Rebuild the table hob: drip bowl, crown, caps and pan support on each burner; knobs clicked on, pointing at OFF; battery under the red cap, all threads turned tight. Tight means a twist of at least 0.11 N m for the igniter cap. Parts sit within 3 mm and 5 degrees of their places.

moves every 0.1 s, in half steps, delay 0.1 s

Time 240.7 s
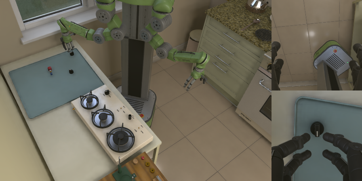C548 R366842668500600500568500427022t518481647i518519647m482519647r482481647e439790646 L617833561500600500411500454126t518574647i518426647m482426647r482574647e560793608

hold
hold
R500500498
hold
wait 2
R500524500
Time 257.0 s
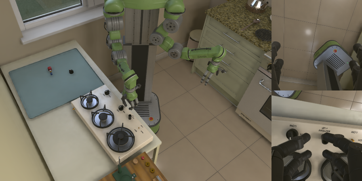C548 R494817500501600499570498428021t519482646i518519647m482518646r482482646e477779572 L648833579500600500428500431126t518574647i518426647m482426647r482574647e581793608

R386500534501518503500e464502536
R388500535502518501500
R388502535502520501500
R388500535501520503500
R388502535501520503500e472506520
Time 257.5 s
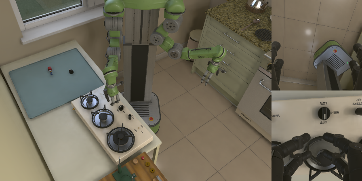C548 R465818509501600499557499418021t519482646i518519647m482518646r482482646e468781582 L649833579500600500428500431126t518574647i518426647m482426647r482574647e581793608

R388500535502520501500e472504515
R390500536502520501500
R391500539501520503500
R391500543501520503500
R395500548500520500500
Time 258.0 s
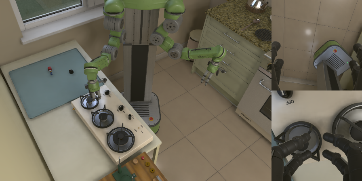C548 R436818518500600499541499409021t519482646i518519647m482518646r482482646e460781587 L648833579500600500428500431126t518574647i518426647m482426647r482574647e581793608

R399500554500518500500
R404500561501520503500
R408502568501520503500
R414508573502520501500
R419514580502520501500
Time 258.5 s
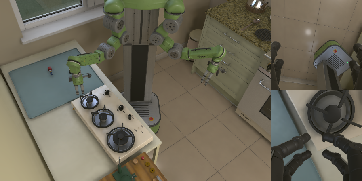C548 R410819533501600499524499403021t519482646i518519647m482518646r482482646e454781591 L648833579500600500428500431126t518574647i518426647m482426647r482574647e581793608

R428522585501518503500
R435530588501518503500
R442532592502518501500
R450532596500518500500
R460530601500520500500
